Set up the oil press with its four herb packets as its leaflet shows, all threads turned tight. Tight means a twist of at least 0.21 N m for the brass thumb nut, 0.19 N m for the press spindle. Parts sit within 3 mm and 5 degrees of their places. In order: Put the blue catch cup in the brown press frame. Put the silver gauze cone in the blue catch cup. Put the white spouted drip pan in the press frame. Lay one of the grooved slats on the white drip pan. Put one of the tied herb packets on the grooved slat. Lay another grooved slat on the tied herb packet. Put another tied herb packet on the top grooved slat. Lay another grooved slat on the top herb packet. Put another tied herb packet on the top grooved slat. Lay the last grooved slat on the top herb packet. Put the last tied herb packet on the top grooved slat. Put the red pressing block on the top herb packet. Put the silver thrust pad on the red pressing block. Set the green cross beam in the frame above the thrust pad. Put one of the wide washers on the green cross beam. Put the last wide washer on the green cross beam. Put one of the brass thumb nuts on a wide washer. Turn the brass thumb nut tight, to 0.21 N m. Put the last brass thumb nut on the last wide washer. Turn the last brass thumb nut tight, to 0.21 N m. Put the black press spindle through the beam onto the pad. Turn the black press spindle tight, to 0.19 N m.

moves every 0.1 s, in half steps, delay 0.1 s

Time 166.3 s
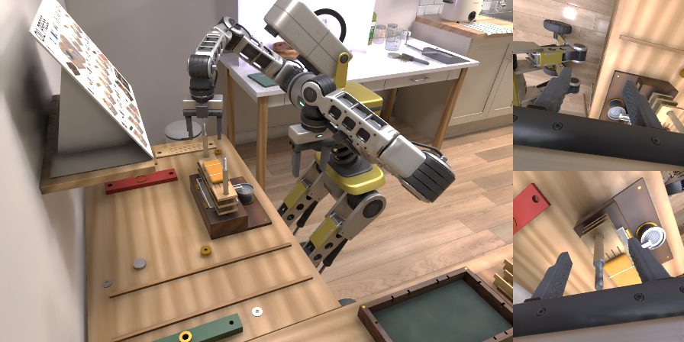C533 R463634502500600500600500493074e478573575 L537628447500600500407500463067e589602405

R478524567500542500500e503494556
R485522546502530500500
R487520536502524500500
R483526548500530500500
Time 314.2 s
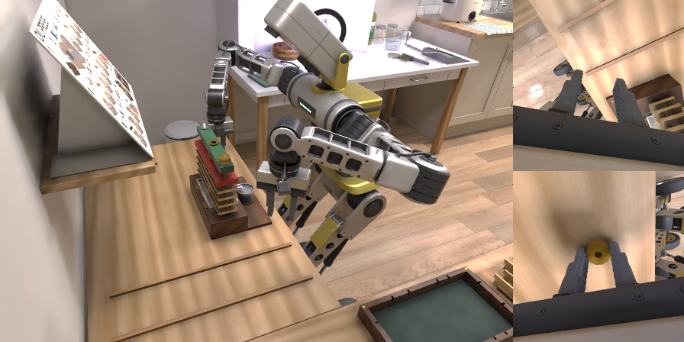C533 R468676552500600500593500537029e476604622 L518641418500600500405500531041e587603405

R499420464
R499414458
R501422458
R501442466e493464468
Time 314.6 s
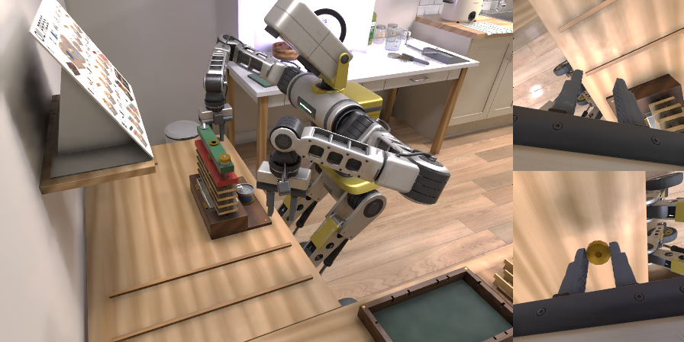C533 R468659544500600500593500537029e474597616 L518641418500600500405500531041e587603405

R499458476
R499462478
R499456474
R499440462
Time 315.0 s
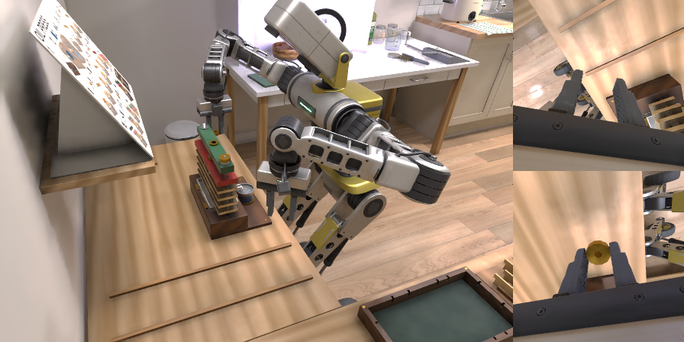C533 R468649539500600500593500537029e473591611 L518641418500600500405500531041e587603405

R499424452
R499414444 L500500500
R498414442e504452440
R499418444e508454440
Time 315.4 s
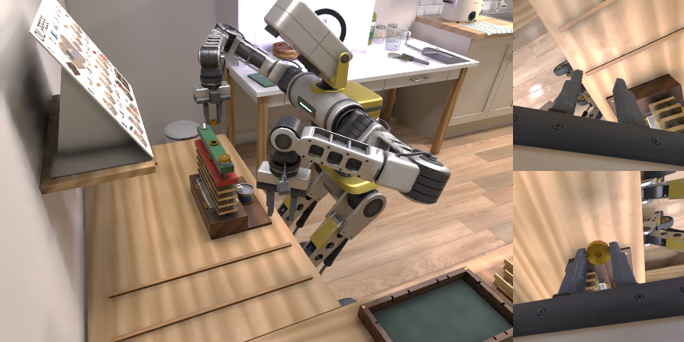C533 R468632527500600500593500537029e473582599 L518641418501600500405500531041e587603405

R497424448500502500500e509462444
R497442460e507474454
R499460470e507482466
R497466474
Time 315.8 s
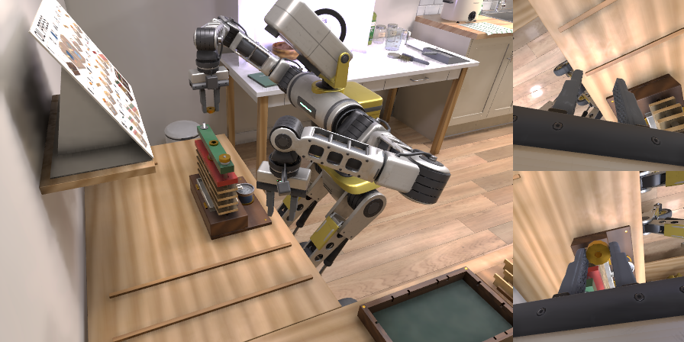C533 R468620519500600500593500536029e475577590 L518641418500600500405500531041e587603405

R497460470
R497448456
R494440442
R494452440
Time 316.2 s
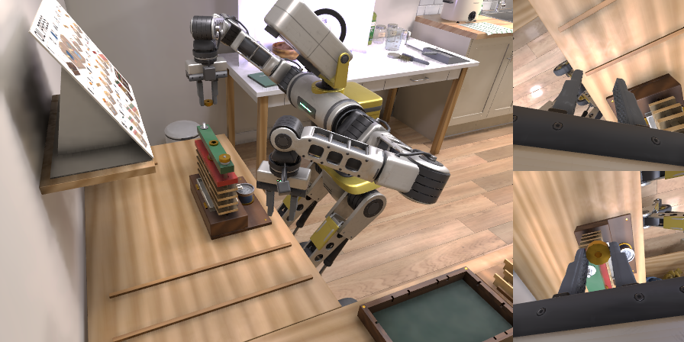C533 R467608509500600500593500536029e477572577 L518640419500600500405500531041e587603405

R495470448
R493488458
R493502466
R495516472
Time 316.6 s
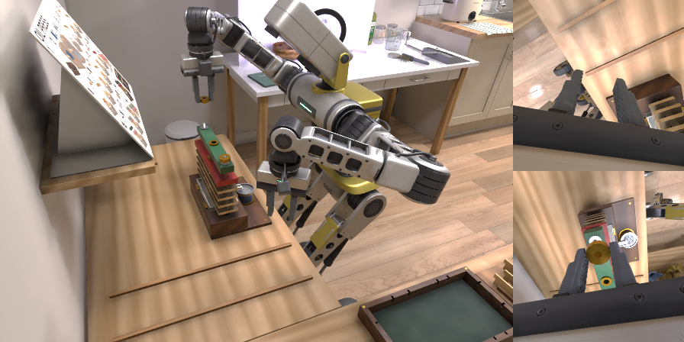C533 R466604500500600500593500536029e479571568 L518641418500600500405500531041e587603405

R495522476
R498516486
hold
hold
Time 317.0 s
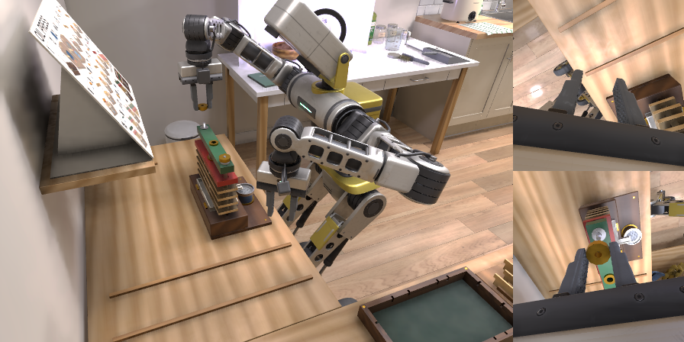C533 R465607496500600500593500536029e479573564 L518641418500600500405500531041e587603405

hold
R500516500
R500532498
R500540498
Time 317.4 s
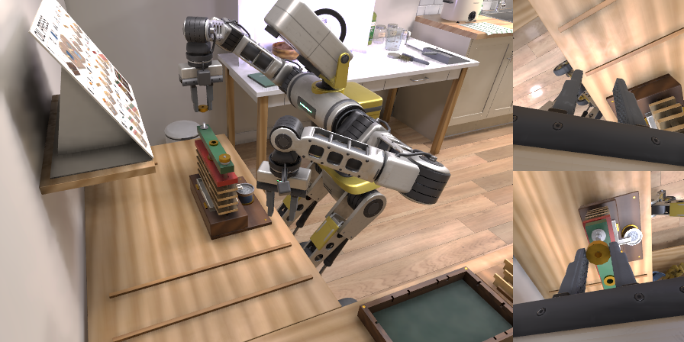C533 R465611496500600500593500536029e478574564 L518641419500600500405500531041e587603405

R500534498
R500520500e496502502
Re502496500
R500500500
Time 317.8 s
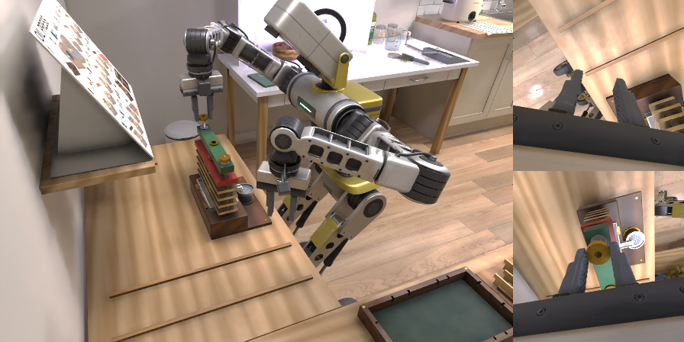C533 R465616496500600500593500536029e477575565 L518641418500600500405500531041e587603405

hold
hold
R500504500502500500500
R502508500
R502512500
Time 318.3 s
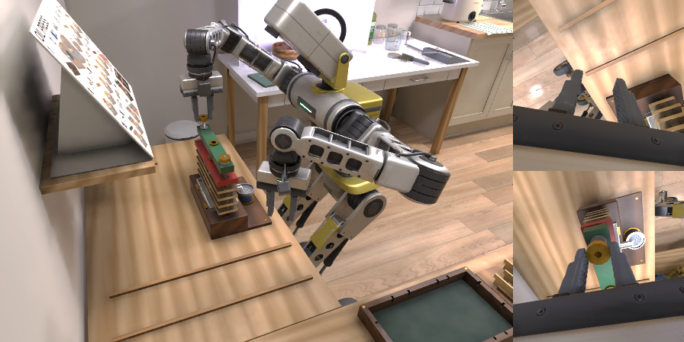C533 R465617496500600501593500536029e477575565 L518641418500600500405500531041e587603405

R500514500
R498514500
R500514500
hold
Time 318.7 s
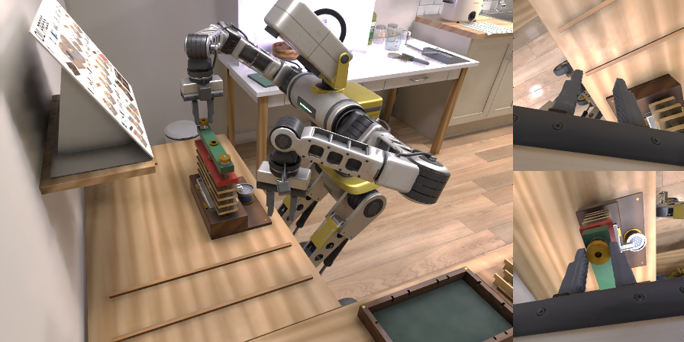C533 R465620496500600501593500536029e476576565 L518641418500600500405500531041e587603405

R500504500
hold
hold
R500502500500544500500
R500502500500588500500
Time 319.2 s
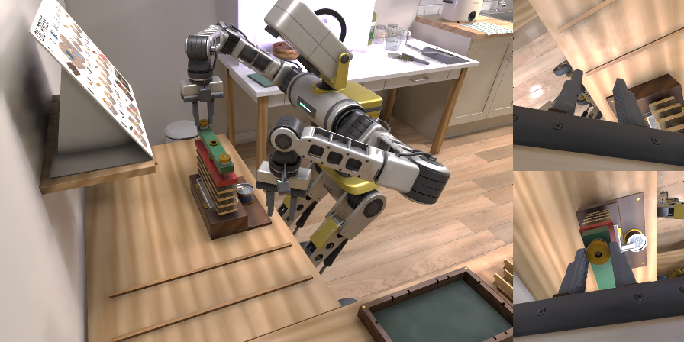C533 R465620496500600501595500533029e476576566 L518641419500600500405500531041e587603405

R500502500500608500500e516478500
R500502500500610500500
R500502500500608500500
R500502500500608500500
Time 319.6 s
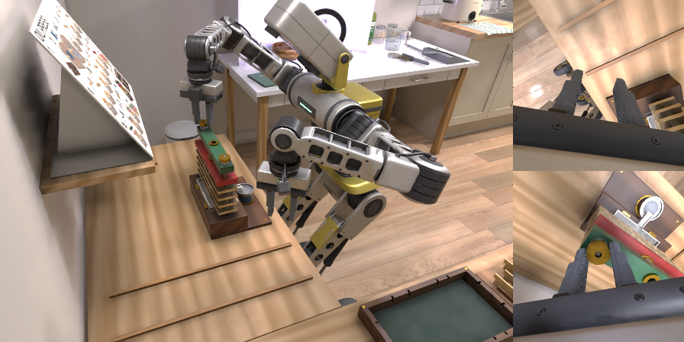C533 R465620496500600500585500447029e480572566 L518641419500600500405500531041e587603405

R502502500502608502500
R502502500502608502500e524474495
R502502500500608500500
R502502500500608500500
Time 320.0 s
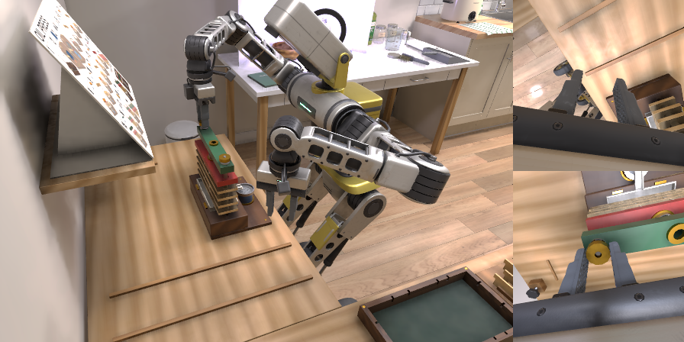C533 R465620496500600501521500402029e484567565 L518640419500600500405500531041e587603405

R502502500500608500500
R502502500502610500500e528476489
R502502500502610500500
R502502500500608502500e522484491
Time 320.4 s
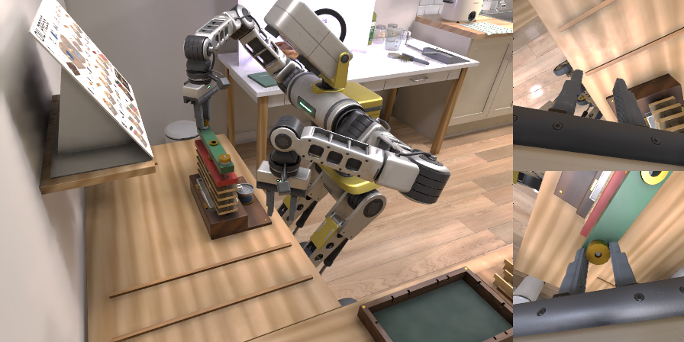C533 R465620496500600501443501418029e489562563 L518640419500600500405500531041e587603405

R502502498500608502500e514492494
R502502498500604500500
R502502498500576500500
R500502498500542500511
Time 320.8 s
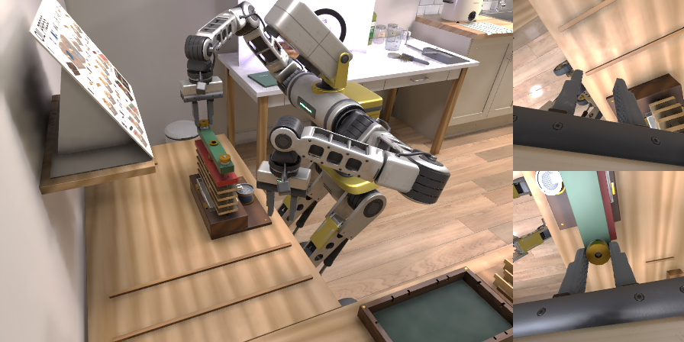C533 R465620496500600501403500475029e493560562 L518640419500600500405500531041e587603405

R500500498500518498500
R500500500500496498500
R500498500500452500500
R500498500498410500500
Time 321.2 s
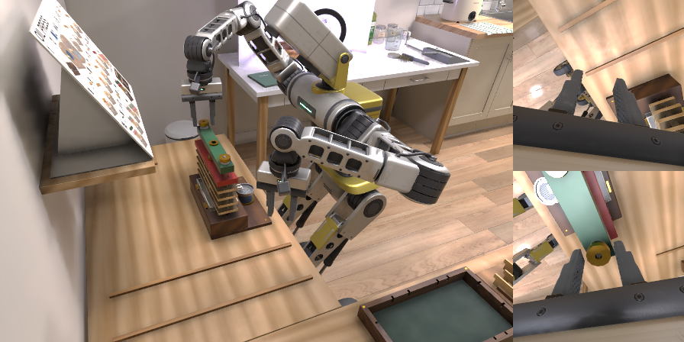C533 R465620496500600501405501468040e492560562 L518641418500600500405500531041e587603405

R500500500498392500500
R500500500500388500500
R500500500500388500500
R500500500500388500500e478518507
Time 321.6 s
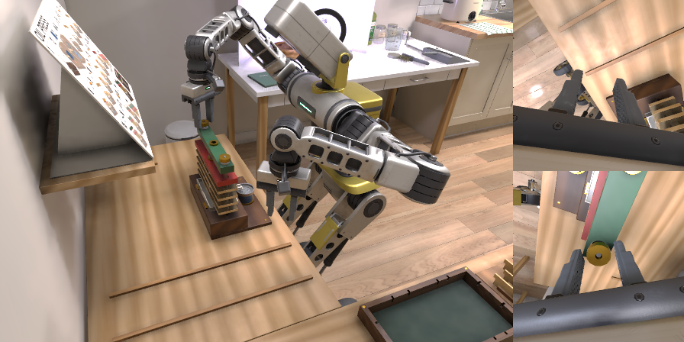C533 R465620496500600500449501414040e487564564 L518640419500600500405500531041e587603405

R500500500500388500500
R500500500500388500500
R498500500500388498500
R500500500500388498500
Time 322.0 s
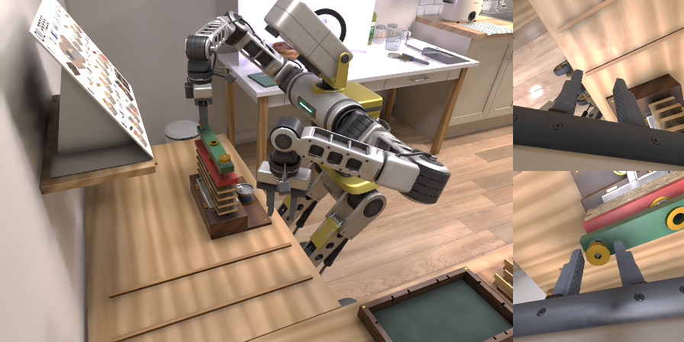C533 R465620496501600501540500408040e481570566 L518641419500600500405500531041e587603405

R500500500498388500500e484518502
R500500500498388500500
R500500500500388500500
R500502500500388500500
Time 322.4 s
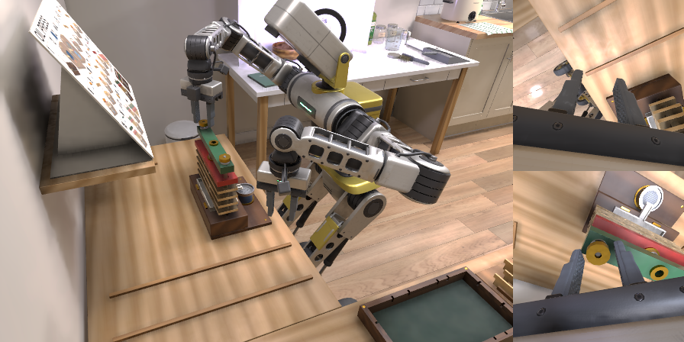C533 R465620496500600500595500468040e477575566 L518641419500600500405500531041e587603405

R500502500500388500500
R500500500500388500500e490516500
R500500500500388500500
R500500500500388500500
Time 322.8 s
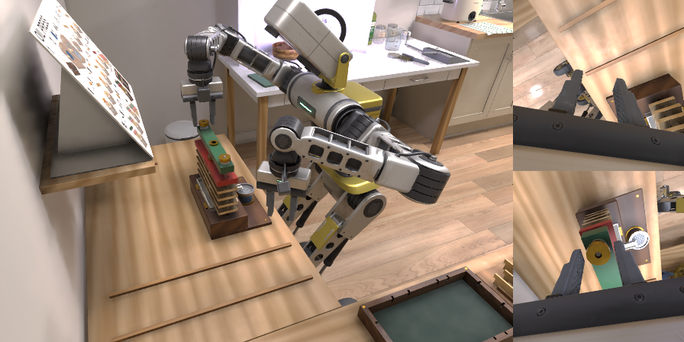C533 R465620496500600500588500548040e474579566 L518641418500600500405500531041e587603405

R500500500500388498500
R500500500500388498500
R500500500500388500500
R500500500500394500500e494514498
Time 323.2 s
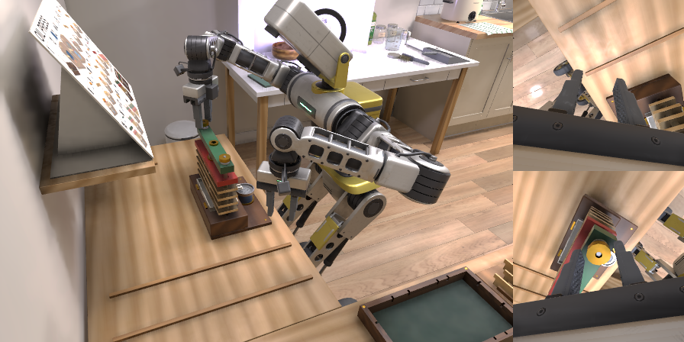C533 R465620496500600500523500597040e472584565 L518641418500600500405500531041e587603405

R500500500500422500500
R500500500500454500483
R500500500500480500500
R500500500500494500500
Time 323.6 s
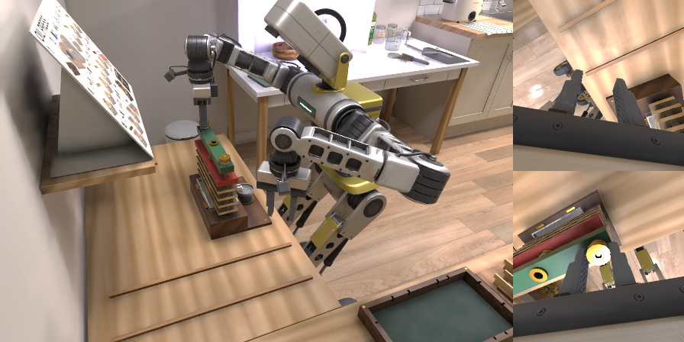C533 R465620496500600500484500599028e471585565 L518641419500600500405500531041e587603405

hold
R500500500500500500493
R500500500500500500504
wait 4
R500500500500546500500
R500500500500592500500
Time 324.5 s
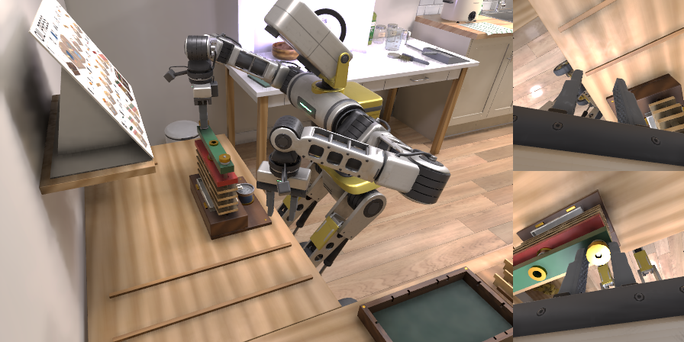C533 R465620496500600500495500600028e471584565 L518641419500600500405500531041e587603405

R500500500500610500500e510478504
R500500500500610500504
R500500500500612500500
R500500500500612500500
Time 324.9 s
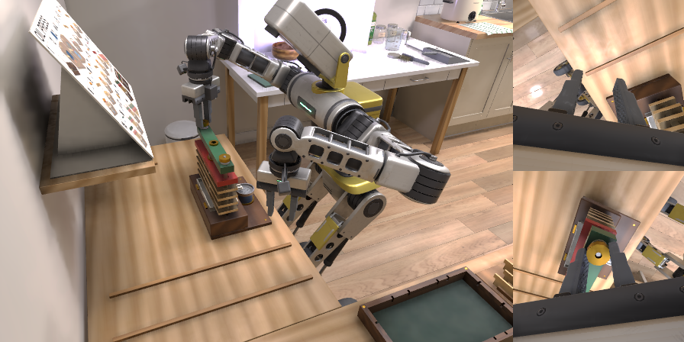C533 R465620496500600500562500579027e473581566 L518641419500600500405500531041e587603405

R500500500502610500500
R500500500502610500500e516476500
R500500500500612500500
R500500500500612500500
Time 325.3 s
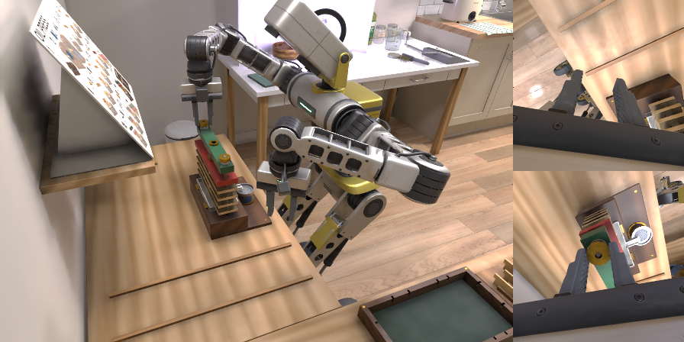C533 R465620496501600500600499508027e475577566 L518641419500600500405500531041e587603405

R500500500502612500500
R500500500502612500500
R500500500500610502500e518476498
R500500500500610502500
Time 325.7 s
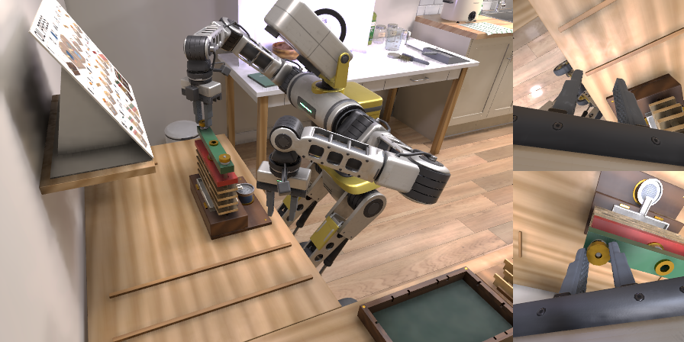C533 R465620496501600500566500425027e479572566 L518641419500600500405500531041e587603405

R500502500502612500500
R500502500502612500500e524476493
R500502500502610500500
R500502500502610500500
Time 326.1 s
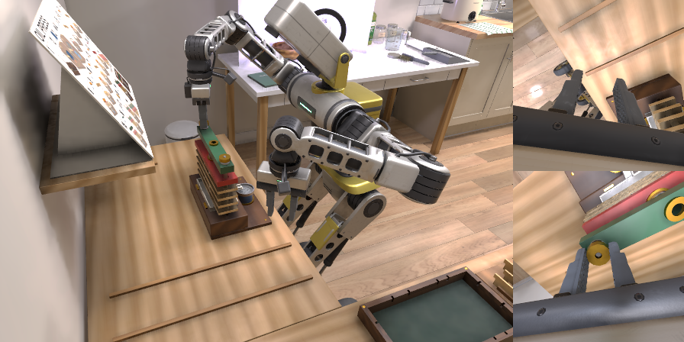C533 R465620496501600500489500401027e484567565 L518641419500600500405500531041e587603405

R500502500502612500500
R500502500502612500500
R500502500502610500500
R500502500502604500500e532476487
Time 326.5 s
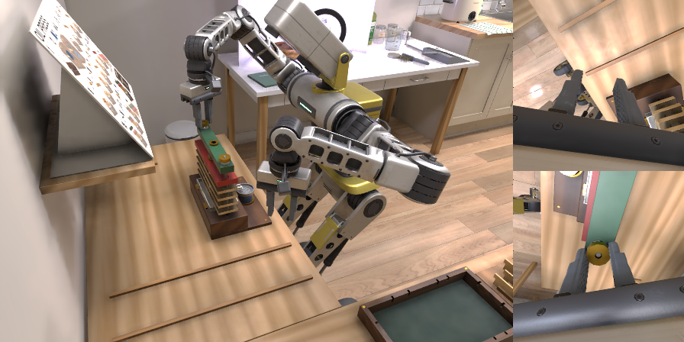C533 R465620496501600500419501441027e489563564 L518640419500600500405500531041e587603405

R500500500502576500500
R500500500500544500512
R500500500500518500500
R500500500500498500500
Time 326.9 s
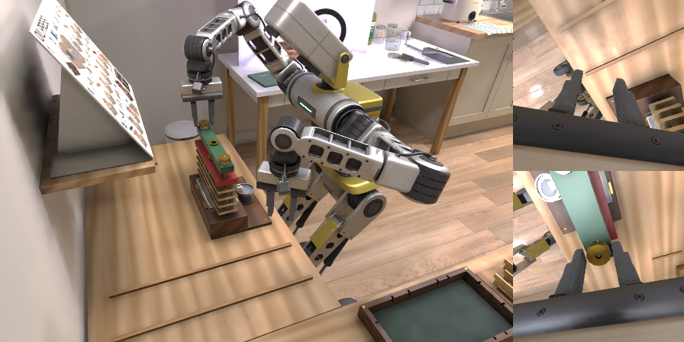C533 R465620496501600500403501476039e492560562 L518641419500600500405500531041e587603405

R500500500500456500500
R500500500500416500500
R500500500500398500500
R500500500500394500500
